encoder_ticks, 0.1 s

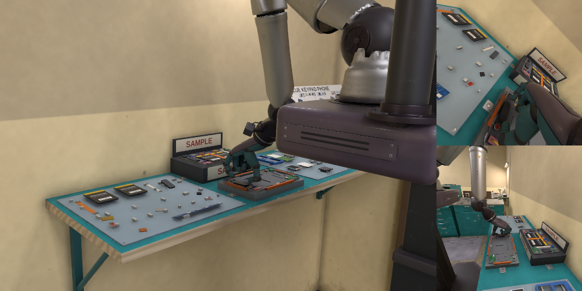R joints 8 59 -16 121 -35 -42 19, 452 -100 28, 0 0 -100, 100 7 0, 31, tips 16 15 107, 16 79 108, 6 44 74, -10 40 66, -21 39 60. Torso joints 823. Base. Camera -255 677 355, 70 -68 -21, -69 -72 3
2140,2715,1868,3429,1647,1566,2268,31,16,15,107,16,79,108,6,44,74,-10,40,66,-21,39,60,823,0,0,2048

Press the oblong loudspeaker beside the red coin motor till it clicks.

2146,2718,1868,3424,1627,1563,2265,31,15,15,108,16,79,108,7,44,74,-10,40,66,-21,39,60,823,0,0,2048
